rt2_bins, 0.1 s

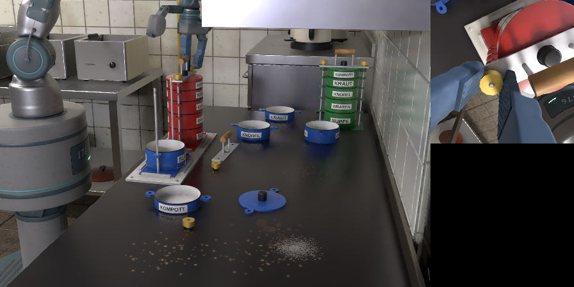R 485 116 238, -5 -5 -100, -71 -70 7, 23. Base. Camera 770 -1426 505, -12 94 -32, 99 13 0

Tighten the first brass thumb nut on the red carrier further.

0 127 129 128 128 128 83 255 128 128 128
